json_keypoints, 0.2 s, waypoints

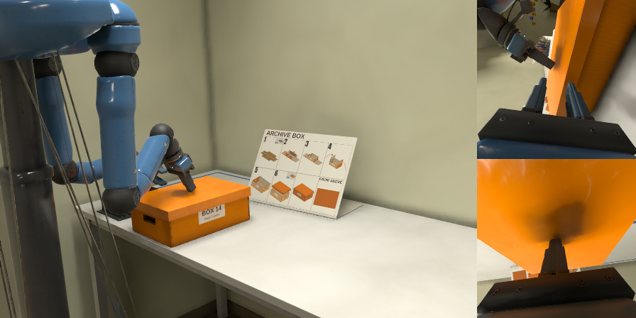R 397 -103 138, 45 -3 -89, 6 100 0, 0. L 403 62 148, -6 -98 -19, 1 19 -98, 37. Base. Camera -696 -1427 617, 69 69 -22, 70 -72 -5
{"right": {"points": [342.8, -99.6, 245.4, 396.6, -113.0, 138.5, 397.7, -93.1, 138.4]}, "left": {"points": [409.3, 179.8, 170.5, 403.1, 67.5, 119.9, 402.3, 56.8, 175.9]}, "base": [0.0, 0.0, 0.000]}

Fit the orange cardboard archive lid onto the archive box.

{"right": {"points": [343.3, -100.7, 242.9, 396.9, -113.2, 135.8, 397.9, -93.1, 135.9]}, "left": {"points": [408.8, 180.1, 170.9, 403.3, 67.1, 121.8, 402.1, 57.1, 177.9]}, "base": [-0.6, -0.4, 0.000]}
